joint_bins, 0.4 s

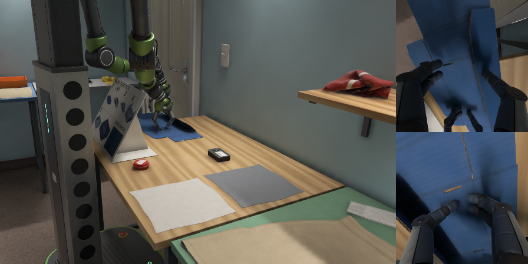R joints -56 18 50 -43 -66 -84, 403 135 17, 0 1 -100, -93 37 0, 15, tips 0 -16 143, 12 16 144, -12 17 145. L joints 14 2 81 24 -63 127, 484 303 61, -14 10 -99, 84 -51 -17, 73, tips 0 47 145, 12 -44 147, -12 -44 147. Torso joints 782. Base. Camera -481 -1243 537, 60 74 -32, 78 -62 3

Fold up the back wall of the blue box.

128 128 128 128 128 128 52 128 128 128 128 128 128 128 128 128 129 128 126 130 128 125 119 128 127 128 128 128 128 128 128 128 128 128 128 128
